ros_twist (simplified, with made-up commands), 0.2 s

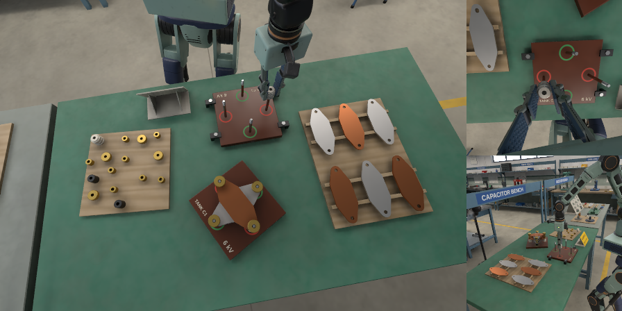R 323 340 117, 0 0 -100, 58 -82 1, 26. Base. Camera 687 334 602, -31 -10 -94, -22 97 -3

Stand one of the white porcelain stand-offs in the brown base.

twist: {linear: {x: 0.000, y: 0.000, z: -0.123}, angular: {x: 0.00, y: 0.00, z: 0.00}}
gripper: {position: 0.000}
cmd_vel: {linear: {x: 0.000, y: 0.000}, angular: {z: 0.00}}
